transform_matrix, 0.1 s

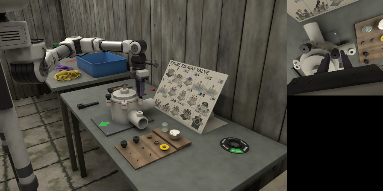R 688 -99 930, 0 0 -100, -22 -98 0, 34. Base. Camera 50 -892 1310, 60 72 -37, 76 -65 -3
matrix: 0.976 -0.216 0.002 0.688 -0.216 -0.976 0.002 -0.099 0.002 -0.002 -1.000 0.930; gripper: 0.034
base: 0.000 0.000 0.000

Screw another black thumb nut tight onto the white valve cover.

matrix: 0.954 0.301 0.001 0.688 0.301 -0.954 0.003 -0.099 0.002 -0.002 -1.000 0.930
